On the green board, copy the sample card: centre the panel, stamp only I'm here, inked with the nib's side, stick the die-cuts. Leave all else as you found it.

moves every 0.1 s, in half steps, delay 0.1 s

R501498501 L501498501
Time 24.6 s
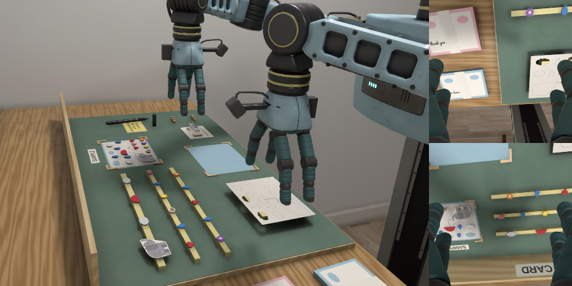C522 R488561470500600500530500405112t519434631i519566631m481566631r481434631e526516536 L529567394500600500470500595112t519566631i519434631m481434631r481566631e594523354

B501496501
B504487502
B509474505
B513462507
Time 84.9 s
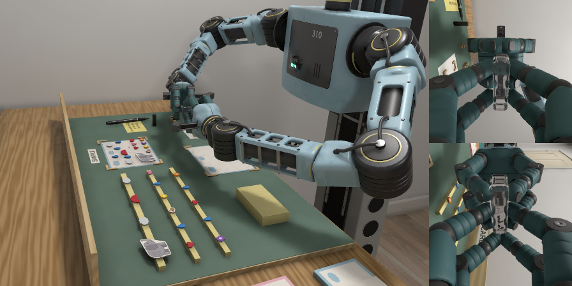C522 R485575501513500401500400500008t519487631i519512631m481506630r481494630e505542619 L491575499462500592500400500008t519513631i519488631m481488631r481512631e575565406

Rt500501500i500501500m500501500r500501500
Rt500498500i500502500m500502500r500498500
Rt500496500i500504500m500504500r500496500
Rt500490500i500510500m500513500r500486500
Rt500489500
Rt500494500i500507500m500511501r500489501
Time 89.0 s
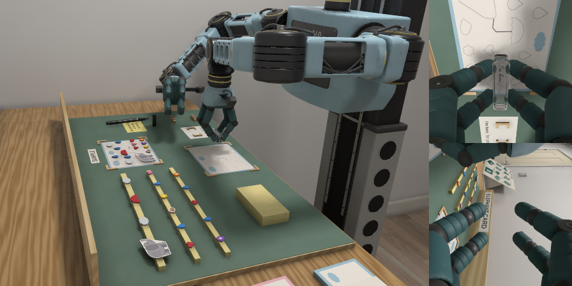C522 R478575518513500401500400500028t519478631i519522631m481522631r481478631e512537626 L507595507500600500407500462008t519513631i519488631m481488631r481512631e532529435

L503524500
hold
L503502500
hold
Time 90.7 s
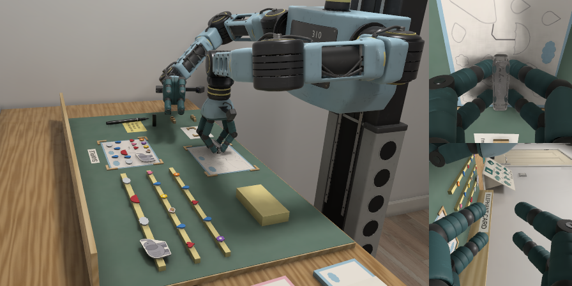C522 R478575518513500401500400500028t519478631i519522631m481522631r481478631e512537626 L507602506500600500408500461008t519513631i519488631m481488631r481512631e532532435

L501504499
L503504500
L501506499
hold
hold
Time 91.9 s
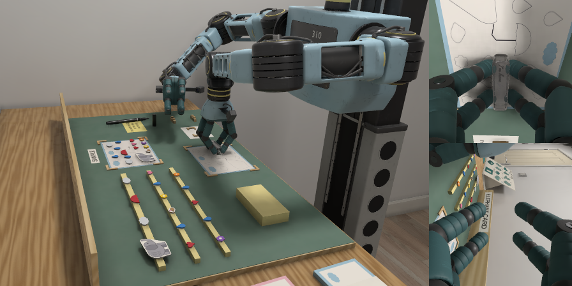C522 R478575518513500401500400500028t519478631i519522631m481522631r481478631e512538626 L507602506500600500408500460008t519512630i519488631m481488630r481512631e532532435

L497440494513514507500
L491438492526530513500
L487450488539546523500
L484462485548556531500
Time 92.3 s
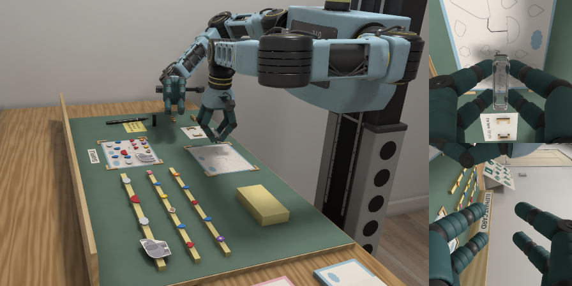C522 R478575518513500401500400500028t519478631i519522631m481522631r481478631e512537626 L506593505496599509405499470008t519512630i519488631m481488630r481512631e534529431

L484472485551560540500
L484474485551560545500
L483476483548558551500
L483476483545556557500
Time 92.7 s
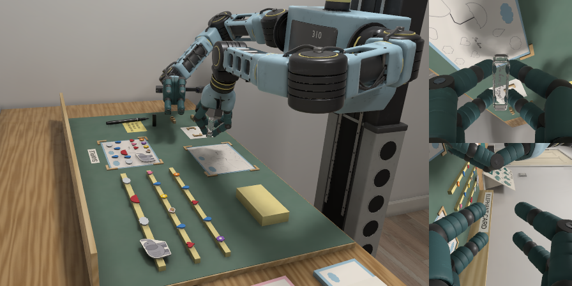C522 R478575518513500401500400500028t519478631i519522631m481522631r481478631e512537626 L502587504482589542402480502008t519512630i519488631m481488630r481512631e545534415

L483478483544552561500
L481478485543548565500
L481478485542544570500
L480478486540538574500
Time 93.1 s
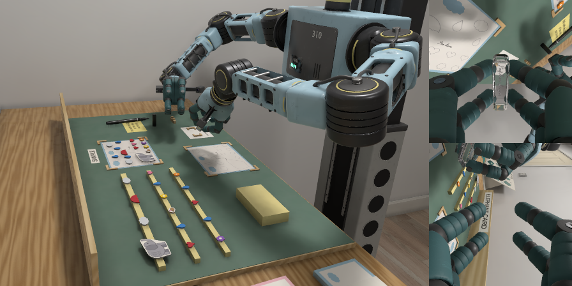C522 R478575518513500401500400500028t519478631i519522631m481522631r481478631e512537626 L498582502471562573424439521008t519512630i519488631m481488630r481512631e563545403

L480478486539532578500
L478480488538526582500
L478482488536520584500
L480482489536514581500
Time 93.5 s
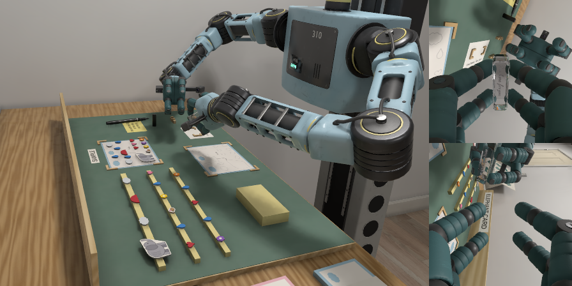C522 R478575518513500401500400500028t519478631i519522631m481522631r481478631e512537626 L494578500464528589464408515008t519512630i519488631m481488630r481512631e574560403

L484484491532508568500
L488486492525502552500
L494492494515500531500
L499496499507500515500
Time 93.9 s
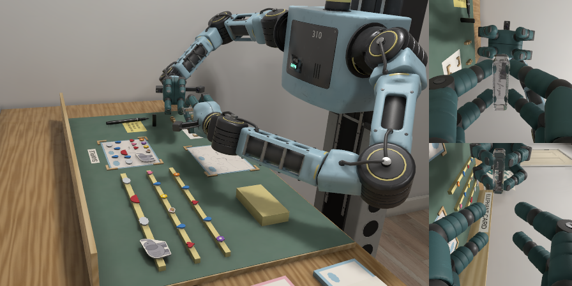C522 R478575518513500401500400500028t519478631i519522631m481522631r481478631e512537626 L492575499462503592496400502008t519512630i519488631m481488630r481512631e579573410

hold
hold
hold
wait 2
R511498480
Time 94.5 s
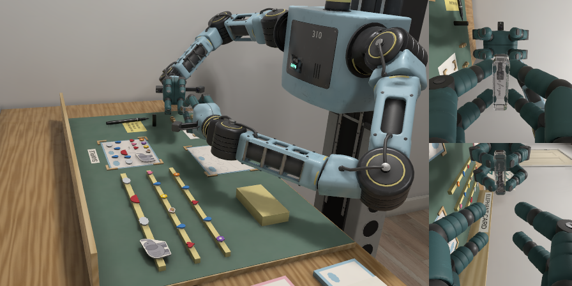C522 R478575518513500401500400500028t519478631i519522631m481522631r481478631e512537626 L491575499462500593500400500008t519512630i519488631m481488630r481512631e580576413

R521498457
R533498430
R539498415
R536498424
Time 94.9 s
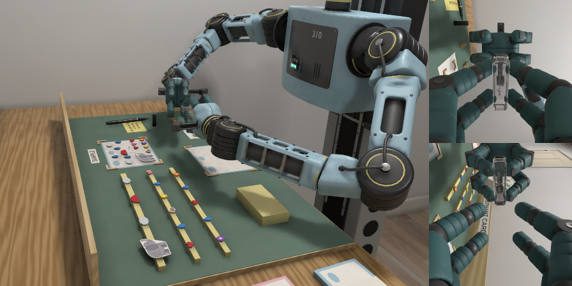C522 R483575508513500401500400500028t519478631i519522631m481522631r481478631e508540623 L491575499462500593500400500008t519512630i519488631m481488630r481512631e580576413

R528498441 Li500513494m500513494r500488495
R519498468 L503498500
hold
hold
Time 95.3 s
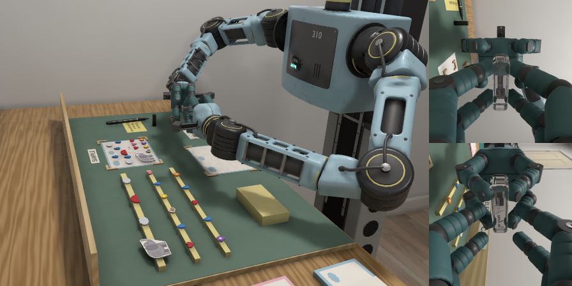C522 R486574500513500401500400500028t519478631i519522631m481522631r481478631e505542619 L491575499462500593500400500008t519512630i519488630m481488630r481512631e580576413

hold
R501500499
Rt500505500i500494500m500495500r500505500
hold
Rt500505500m500495500
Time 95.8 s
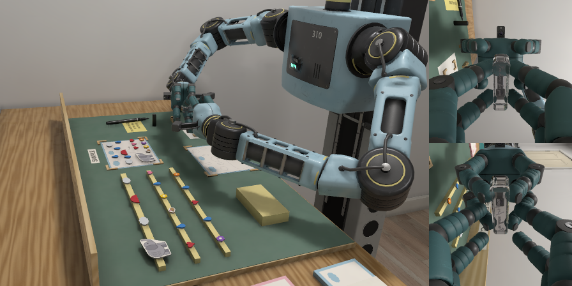C522 R486575500513500401500400500024t519480631i519520631m481520631r481480631e505542619 L491575499462500593500400500008t519512630i519488630m481488630r481512631e580576413

Rt500505500i500494500m500495500r500505500
Rt500505500i500494500m500495500r500505500
Rt500505500i500494500m500495500
Rt500505500i500497500m500495500r500505500
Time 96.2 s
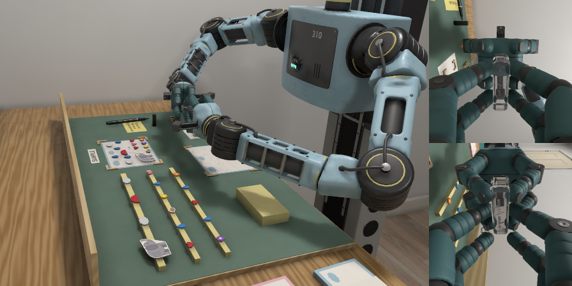C522 R486575500513500401500400500012t519486631i519514632m481514631r481485631e505542619 L491575499462500593500400500008t519512630i519488630m481488630r481512631e580576413

Rt500500499i500499499m500495500r500505500
Rt500500499m500495500r500505500
Rm500495500r500505500
Rm500495500r500505500
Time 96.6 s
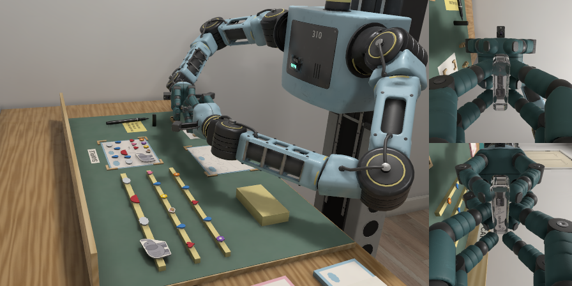C522 R486575500513500401500400500012t519486631i519514631m481509631r481490631e505542619 L491575499462500593500400500008t519512630i519488630m481488630r481512631e580576413

Rm500496500r500505500
Rt500502499i500495498m500496498r500503498
Rt500504498i500492497m500494496r500506496
Rt500503499i500494498m500496497r500503497
Rm500496498
Rr500504499
Rr500504499
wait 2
Lt500497499i500506498m500506498r500494498
Lt500499500i500499500m500499500r500499500
Rt500504499i500494498m500495498r500505498 Lt500502500i500498500m500498500r500502500
Rm500494498 Lt500504500i500496500m500496500r500504500
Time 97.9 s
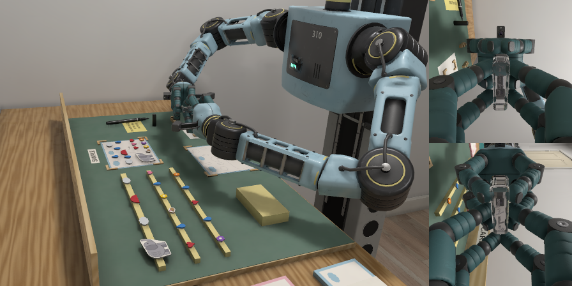C522 R486575500513500401500400500010t519487631i519513631m481506631r481493630e505542619 L491575499462500593500400500011t519513631i519486631m481486631r481513631e580576413

R503498500i500494498 Lt500508500i500493500m500494500r500509500
Li500492500m500493500
Ri500493498 Li500495500m500495500r500505500
Rm500494497r500506498
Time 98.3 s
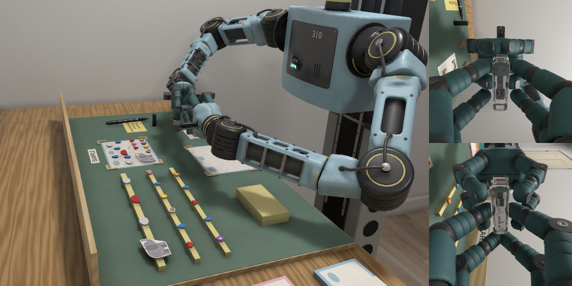C522 R486575500513500401500400500010t519487631i519513631m481506631r481493630e505542619 L491575499462500593500400500024t519520631i519480631m481481631r481520631e580576413

Rt500504499
hold
Rt500505498r500506497
Rm500493497
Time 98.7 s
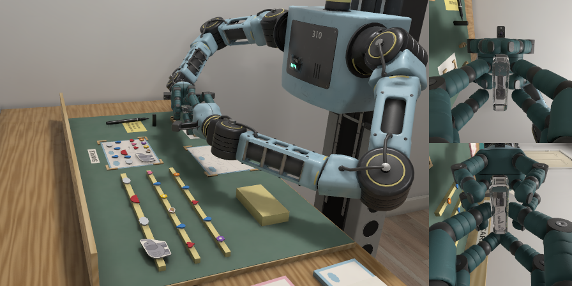C522 R486574500513500401500400500009t519487631i519512631m481506631r481493631e505542619 L491575499462500593500400500026t519521631i519479631m481479631r481521631e580576413

Ri500493497r500507497
Ri500492497
L506498494
Rt500505498r500507497 L511498480
R503500503503500506500m500492496 L520498461
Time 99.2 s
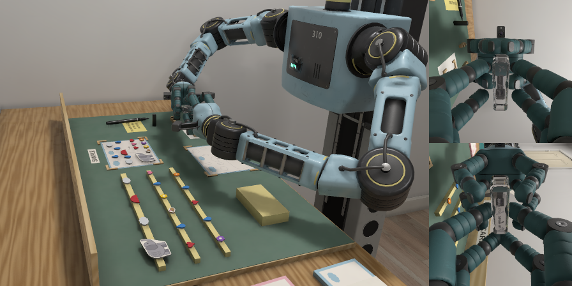C522 R486574500513500401500400500009t519487630i519513631m481506631r481494630e505542619 L491575498462500593500400500026t519521631i519479631m481479631r481521631e581576413

R505502510509500514500 L529498440
R506506522518496531500i500491496r500508496 L532498434
R508510535527492550500 L528498441
R510514545536486564500t500506498m500492496 L520500461
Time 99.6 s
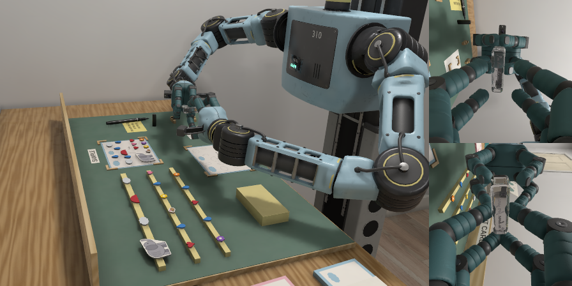C522 R486575503513508401511401494009t519487630i519512631m481506630r481494630e507539622 L496574488462500592500400500026t519521631i519479631m481479631r481521631e589573408

R511516549540482571500 L511500480
R511518552543476574500
R511518552543470574500
R508518552543464571500 L503498500
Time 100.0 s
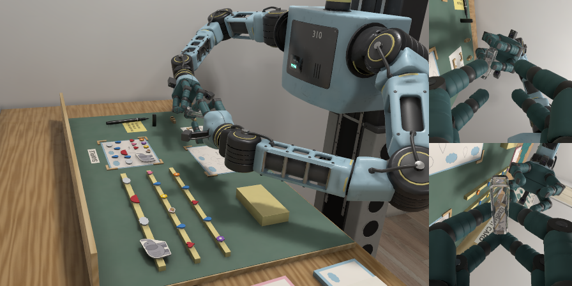C522 R489579511515536408552418476009t519488630i519512631m481506630r481494630e513533627 L498575485462500593500400500026t519521631i519479631m481479631r481521631e591573408

R510520551543460568500
R508520552543456565500
R510520551543450563500
R508520552544446558500
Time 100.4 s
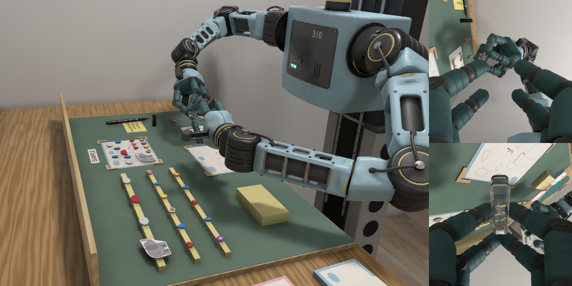C522 R490583519515560422582448476009t519488630i519512631m481506630r481494630e515532629 L498574485462500593500400500026t519521631i519479631m481479631r481521631e591573408

R510520551545442554500
R511520549545438548500e480486489
R513520551546436544500e473482482 Le499496501
R511522546543434538500
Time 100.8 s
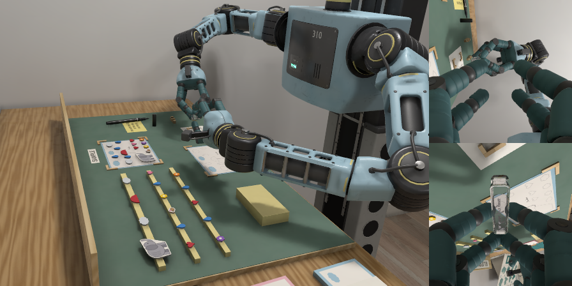C522 R491587529513582445598483497009t519488630i519512631m481506630r481494630e514530628 L498574485462500593500400500026t519521631i519479631m481479631r481521631e591573408

R511522538542436531500
R509526531535448522500
R508536524523468514500
R506544517
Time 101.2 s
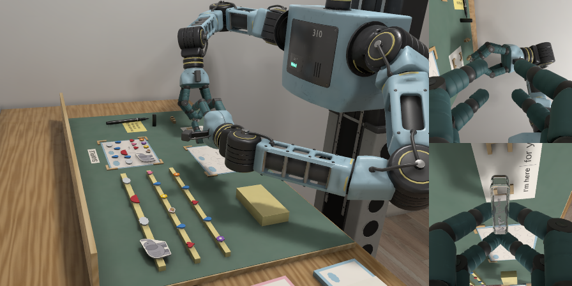C522 R492591536510595471595499531009t519488630i519512631m481506630r481494630e509528625 L498574485462500593500400500026t519521631i519479631m481479631r481521631e591572408

R505546510504494501500
R504536504
R503520500
R503508500
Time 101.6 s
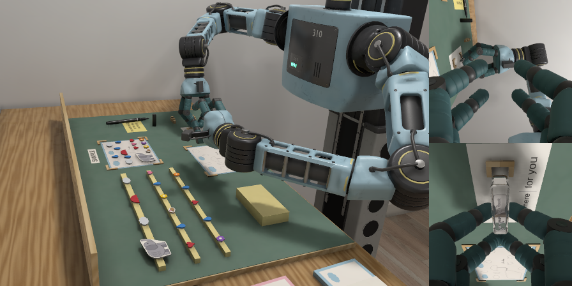C522 R493599539510597476593500538009t519488630i519512631m481506630r481494630e508529623 L498574485462500593500400500026t519521631i519479631m481479631r481521631e591572408

hold
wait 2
Lt500502501i500497501m500498501r500502500
Lt500513504i500487504m500487504r500513503
Lt500528504i500471504m500471504r500529504
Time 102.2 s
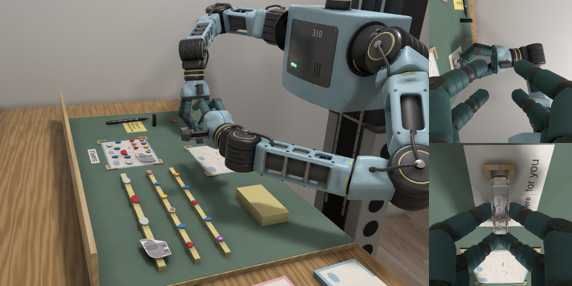C522 R493600539510597476593500538009t519488630i519512631m481506630r481494630e508529623 L498574485462500593500400500028t519522631i519478631m481478631r481522631e591572408

Lt500538500i500462501m500462501r500536501
Lt500531497i500465497m500465497r500535497
Lt500520496
hold
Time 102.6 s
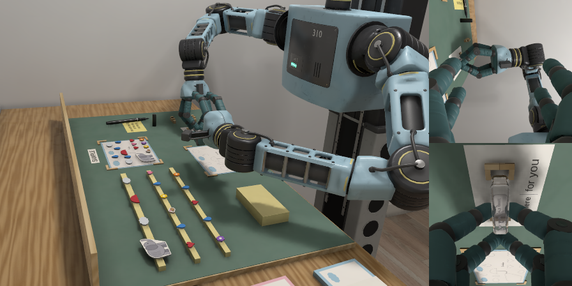C522 R493600538510597476593500538009t519488630i519512631m481506630r481494630e508529623 L498574485462500593500400500095t519557634i519446634m481446634r481553634e591572408

Rr500507496 Lt500504499
Rm500493496r500506496
R503502500i500491497m500492496r500507496
R504506498r500507496 Lr500501500
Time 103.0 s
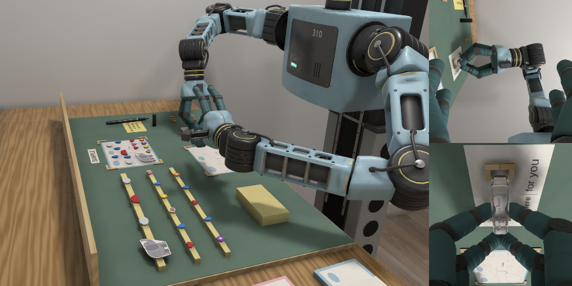C522 R493600538510597476593500538009t519488630i519512631m481505630r481493630e508529623 L498574485462500593500400500112t519566631i519435631m481435631r481565631e591572408

R503508497r500508497
R501508499
R501506501
hold
